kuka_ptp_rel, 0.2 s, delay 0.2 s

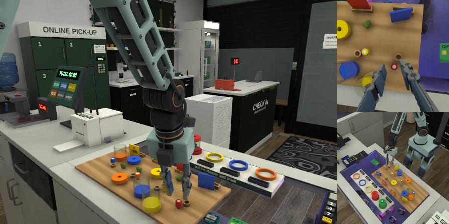R joints 45 19 44 129 -16 23 -11, 464 -9 70, 27 10 -96, 35 -94 0, 33. Torso joints 432. Base. Camera 53 -353 420, 72 65 -25, 67 -74 -1

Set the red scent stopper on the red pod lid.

PTP_REL {A1 -0.11, A2 0.05, A3 -0.07, A4 -0.05, A5 -0.07, A6 0.02, A7 0.09}
